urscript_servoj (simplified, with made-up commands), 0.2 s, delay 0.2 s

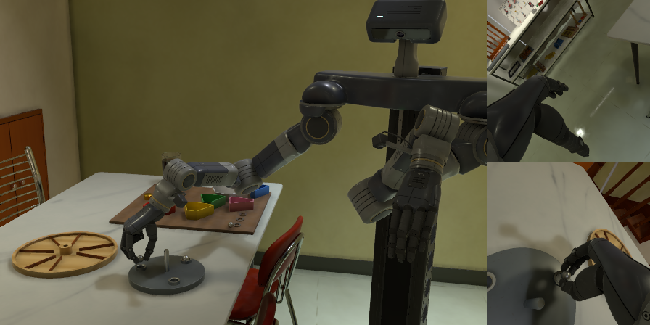R joints -102 -53 110 83 31 -69 32, 505 -518 52, 0 0 -100, 81 -59 0, 12, tips 15 34 124, 24 61 125, 6 61 125, -11 43 56, -22 42 51. L joints -48 65 48 110 -48 -106 -30, 494 144 243, 0 0 -100, -100 -1 0, 96, tips 15 12 123, 21 -106 124, 4 -106 125, -12 -107 122, -28 -104 102. Torso joints 583. Base. Camera 1435 371 627, -82 -51 -25, -53 85 1
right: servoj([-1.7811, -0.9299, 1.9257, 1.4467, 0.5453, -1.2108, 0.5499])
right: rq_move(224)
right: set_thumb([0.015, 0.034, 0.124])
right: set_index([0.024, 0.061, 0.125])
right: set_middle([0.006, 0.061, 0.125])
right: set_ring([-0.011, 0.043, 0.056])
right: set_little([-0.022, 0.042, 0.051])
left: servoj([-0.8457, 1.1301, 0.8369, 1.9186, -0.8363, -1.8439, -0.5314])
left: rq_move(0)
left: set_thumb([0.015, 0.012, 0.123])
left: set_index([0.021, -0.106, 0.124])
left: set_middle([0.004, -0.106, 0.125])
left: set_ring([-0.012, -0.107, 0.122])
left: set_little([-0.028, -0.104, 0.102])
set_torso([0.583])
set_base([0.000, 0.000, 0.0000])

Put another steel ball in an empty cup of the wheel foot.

right: servoj([-1.7774, -0.9086, 1.9102, 1.4318, 0.5281, -1.1819, 0.5514])
right: rq_move(255)
right: set_thumb([0.016, 0.043, 0.121])
right: set_index([0.023, 0.055, 0.124])
right: set_middle([0.006, 0.055, 0.123])
right: set_little([-0.021, 0.042, 0.051])
set_base([0.000, 0.000, 0.0001])
